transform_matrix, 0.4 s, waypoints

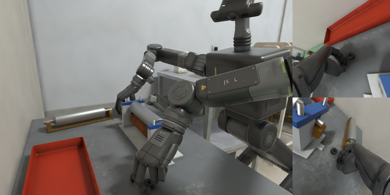R 475 -258 16, 0 -1 -100, 100 0 0, 20, tips 15 30 124, 24 65 125, 6 66 125, -10 42 56, -22 42 51. L 572 228 17, 1 -3 -100, -94 -35 0, 20, tips 16 -30 124, 24 -66 125, 6 -64 124, -11 -43 56, -22 -42 51. Base. Camera 738 584 340, -39 -88 -27, -92 40 0
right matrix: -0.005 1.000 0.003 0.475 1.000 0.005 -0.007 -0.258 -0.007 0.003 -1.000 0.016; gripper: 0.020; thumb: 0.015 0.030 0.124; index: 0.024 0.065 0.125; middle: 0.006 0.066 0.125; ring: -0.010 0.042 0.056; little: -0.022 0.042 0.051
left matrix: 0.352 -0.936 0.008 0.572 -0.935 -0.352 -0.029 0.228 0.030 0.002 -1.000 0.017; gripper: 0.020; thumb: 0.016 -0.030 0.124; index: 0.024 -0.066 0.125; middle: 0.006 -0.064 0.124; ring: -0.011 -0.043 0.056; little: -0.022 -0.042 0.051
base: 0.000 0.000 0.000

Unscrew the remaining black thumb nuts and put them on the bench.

right matrix: -0.005 1.000 0.003 0.475 1.000 0.005 -0.007 -0.256 -0.007 0.003 -1.000 0.016; gripper: 0.005; thumb: 0.015 0.040 0.121; index: 0.023 0.061 0.124; middle: 0.006 0.062 0.123; ring: -0.010 0.043 0.056; little: -0.021 0.042 0.051
left matrix: 0.353 -0.936 0.008 0.573 -0.935 -0.353 -0.029 0.229 0.030 0.003 -1.000 0.016; gripper: 0.005; thumb: 0.015 -0.039 0.122; index: 0.023 -0.060 0.124; middle: 0.006 -0.061 0.123; little: -0.022 -0.041 0.051
